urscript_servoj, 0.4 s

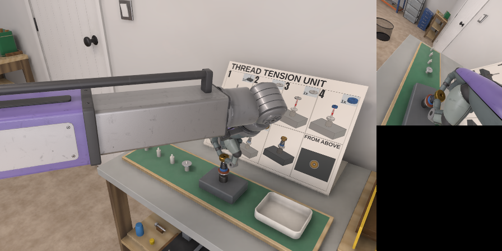R joints 21 86 198 36 -91 -99, 696 -137 103, 1 -1 -100, 24 97 -1, 4, tips 19 30 104, 18 65 105, 7 32 70, -8 29 64, -17 31 57. Torso joints 651. Base. Camera 239 -523 531, 58 66 -48, 74 -67 -3
servoj([0.3727, 1.5034, 0.198, 0.6347, -1.5834, -1.7224])
rq_move(245)
set_thumb([0.019, 0.030, 0.104])
set_index([0.018, 0.065, 0.105])
set_middle([0.007, 0.032, 0.070])
set_ring([-0.008, 0.029, 0.064])
set_little([-0.017, 0.031, 0.057])
set_torso([0.651])
set_base([0.000, 0.000, 0.0000])

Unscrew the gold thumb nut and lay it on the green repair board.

servoj([0.3002, 1.5143, 0.271, 0.4468, -1.9946, -2.3456])
rq_move(255)
set_thumb([0.017, 0.034, 0.102])
set_index([0.019, 0.058, 0.102])
set_ring([-0.009, 0.029, 0.063])
set_little([-0.016, 0.031, 0.058])
